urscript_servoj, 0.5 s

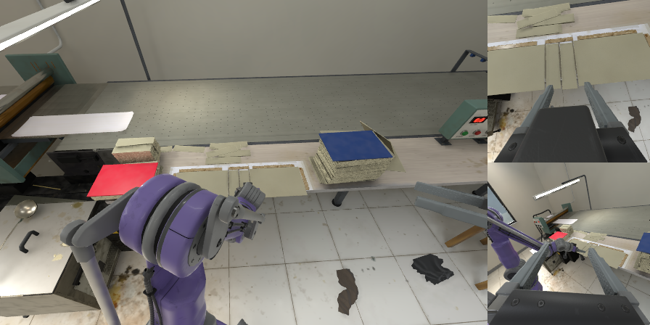R joints 14 7 91 76 107 104, 420 -55 465, -9 97 -23, 91 -1 -41, 80. L joints 16 10 145 -21 50 37, 401 374 92, 45 44 -78, 69 -72 0, 63. Torso joints 304. Camera 18 52 803, 51 45 -73, 66 -75 0
servoj([0.2397, 0.1256, 1.5873, 1.3197, 1.8645, 1.8096]) # right
rq_move(0) # right
servoj([0.2749, 0.1791, 2.5374, -0.3675, 0.8800, 0.6537]) # left
rq_move(55) # left
set_torso([0.304])

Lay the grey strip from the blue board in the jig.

servoj([0.2402, 0.1244, 1.5865, 1.3192, 1.8638, 1.8091]) # right
servoj([0.2580, 0.0571, 2.4304, -0.3415, 0.9281, 0.6485]) # left
